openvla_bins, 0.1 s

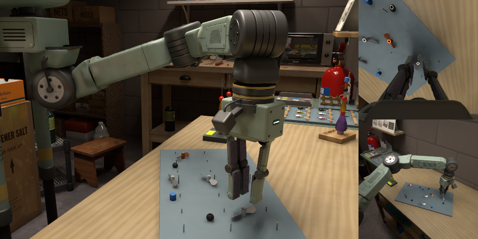R 112 113 577, -1 97 25, 71 18 -68, 22. Base. Camera 310, 0 -97 -25

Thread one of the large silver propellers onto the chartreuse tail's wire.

128 131 129 128 128 128 46 128 128 128
